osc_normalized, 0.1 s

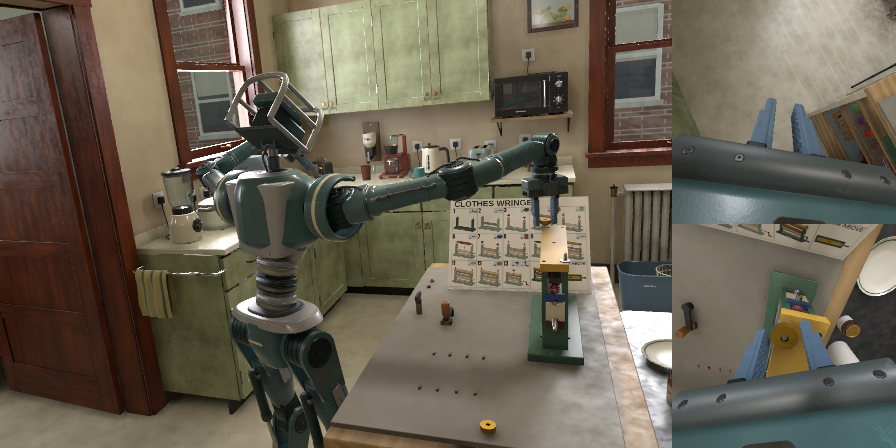R 472 -595 265, 0 0 -100, 75 -67 0, 38. L 531 392 386, 63 -16 -76, -25 -97 0, 20. Base. Camera -951 -1201 655, 69 69 -23, 69 -72 -10

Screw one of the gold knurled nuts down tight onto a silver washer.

[-0.002, 0.000, 0.005, -0.002, 0.001, 0.355, 0.31, 0.000, 0.000, 0.000, 0.000, 0.000, 0.000, 0.64, 0.000, 0.000, 0.000]
